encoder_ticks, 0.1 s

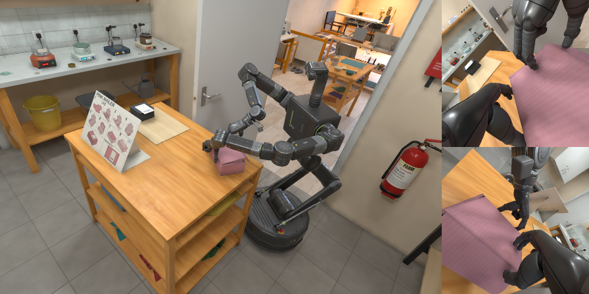R joints 126 20 -116 117 68 -78 95, 474 -67 953, 6 -20 -98, 100 0 6, 56, tips 19 17 124, 23 90 125, 7 87 125, -10 41 66, -21 39 60. L joints 93 9 -86 47 115 -67 -54, 611 -17 901, -1 0 -100, -7 100 0, 90, tips 15 6 124, 26 -100 125, 6 -99 125, -10 -40 66, -21 -39 60. Torso joints 231. Base. Camera 1031 1009 1807, -33 -73 -60, -94 33 11
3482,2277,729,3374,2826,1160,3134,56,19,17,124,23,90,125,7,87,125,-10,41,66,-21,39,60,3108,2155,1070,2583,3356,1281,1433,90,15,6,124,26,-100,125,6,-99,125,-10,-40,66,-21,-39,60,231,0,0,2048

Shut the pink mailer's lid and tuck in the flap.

3479,2281,745,3368,2896,1155,3093,54,18,15,124,23,84,125,7,86,125,-10,41,65,-21,39,60,3108,2155,1070,2584,3355,1281,1431,90,15,6,124,25,-101,125,6,-99,125,-10,-40,66,-21,-39,60,231,0,0,2048
